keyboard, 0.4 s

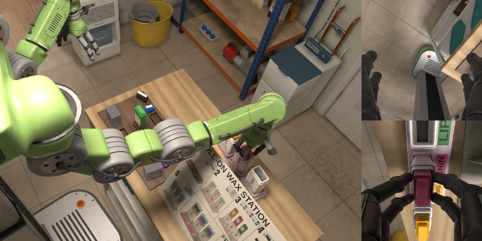R 335 992 573, 0 100 -1, -88 -1 -48, 26, tips 19 -20 146, 18 22 147, -18 21 147, -18 -21 146. L -305 938 963, 0 100 0, 90 0 -43, 126, tips 18 74 147, 18 -74 147, -18 -74 147, -18 74 147. Base. Camera 1133, 8 82 57, 100 -10 0

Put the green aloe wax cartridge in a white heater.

R> r1 z9 thumb 0 -1 0 index 0 -1 0 middle 0 0 -1 ring 0 -1 1
